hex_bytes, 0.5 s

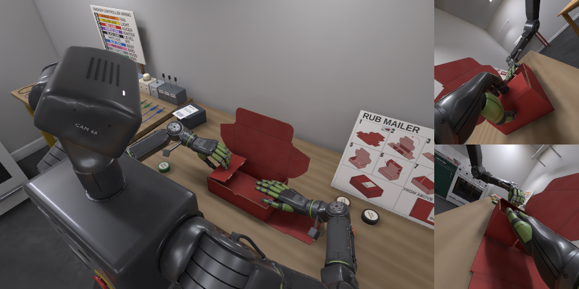R 155 789 576, -49 83 27, -61 -54 58, 31, tips 57 103 74, 27 144 97, 4 154 102, -18 145 97, -40 122 85. L -30 713 728, 54 82 -19, -66 56 50, 49, tips 15 -15 124, 20 -80 126, 5 -78 126, -13 -78 121, -28 -80 109. Base. Camera 797, -4 64 77, 100 6 0

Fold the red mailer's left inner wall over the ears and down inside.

8008008008008008009F47F38087FF8008008008008008008008008007FC7ED80B7F78038117C980C8047E58008008008098177F47F37F97FC800800800800800800800800800
